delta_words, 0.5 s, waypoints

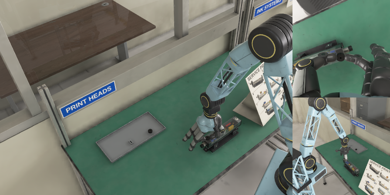R 205 1190 946, -3 100 -1, -97 -3 -23, 20, tips 0 -24 157, 30 95 177, 0 19 159, -30 106 172. Base. Camera 1279, -6 68 73, 100 8 0

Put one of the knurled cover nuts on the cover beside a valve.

R left 1 away 1 cw 46 close 15t500504498i500500500m500493497r500502499 B500500500
